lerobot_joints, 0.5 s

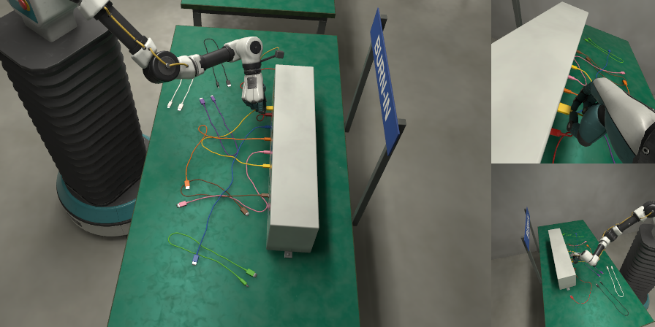R joints 8 42 70 4 -100 144, 293 -661 108, 15 -29 -94, -88 -48 0, 0, tips 16 39 106, 19 53 109, 7 45 63, -10 43 56, -22 42 51. Torso joints 439. Base. Camera -634 -1266 1344, 46 34 -82, 62 -78 3
{"j1.pos": 7.6, "j2.pos": 42.1, "j3.pos": 69.5, "j4.pos": 4.5, "j5.pos": -99.7, "j6.pos": 143.6, "grip.pos": 0, "thumb_x.pos": 15.8, "thumb_y.pos": 39.0, "thumb_z.pos": 106.5, "index_x.pos": 18.8, "index_y.pos": 53.1, "index_z.pos": 108.7, "middle_x.pos": 6.8, "middle_y.pos": 44.8, "middle_z.pos": 62.8, "ring_x.pos": -10.5, "ring_y.pos": 43.1, "ring_z.pos": 55.8, "little_x.pos": -22.0, "little_y.pos": 42.2, "little_z.pos": 50.9, "t1.pos": 438.9, "forward.pos": 0.0, "left.pos": 0.0, "turn_left.pos": 0.0}

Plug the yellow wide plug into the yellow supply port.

{"j1.pos": 3.0, "j2.pos": 44.6, "j3.pos": 74.5, "j4.pos": 8.3, "j5.pos": -98.9, "j6.pos": 141.1, "grip.pos": 0, "thumb_x.pos": 22.4, "thumb_y.pos": 65.2, "thumb_z.pos": 85.3, "index_x.pos": 25.9, "index_y.pos": 26.5, "index_z.pos": 84.7, "middle_x.pos": 6.8, "middle_y.pos": 44.9, "middle_z.pos": 62.9, "ring_x.pos": -10.7, "ring_y.pos": 43.4, "ring_z.pos": 55.6, "little_x.pos": -21.3, "little_y.pos": 41.4, "little_z.pos": 51.5, "t1.pos": 438.8, "forward.pos": 0.1, "left.pos": -0.2, "turn_left.pos": 0.0}
